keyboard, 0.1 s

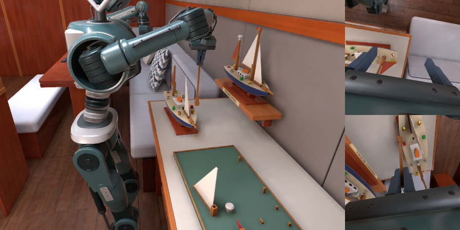R 134 279 1128, -3 97 26, -99 0 -15, 7. L -156 269 1407, 1 100 -1, -9 1 100, 110. Base. Camera 629, 1 44 90, 100 -2 0

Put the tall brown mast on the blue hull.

R> a20 f1 w1 q1 x7
